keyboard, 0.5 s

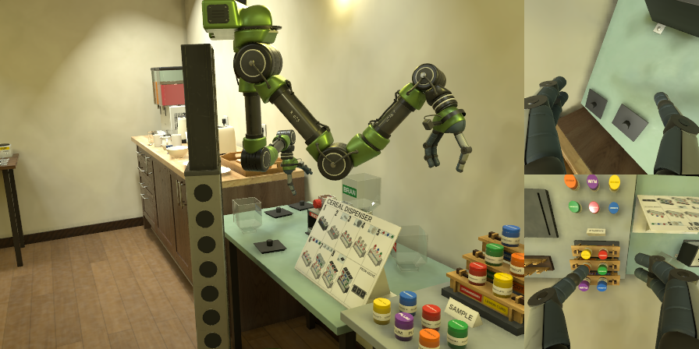R 488 273 1273, 0 100 1, -51 -1 86, 65, tips 0 -41 145, 12 40 146, -12 40 146. L 169 549 2261, 49 82 29, -56 55 -61, 125, tips 0 71 146, 12 -70 147, -12 -70 146. Base. Camera 1494, -1 22 98, 100 4 0

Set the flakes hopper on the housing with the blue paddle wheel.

L> a111 r2 w1 e16 j10 x1
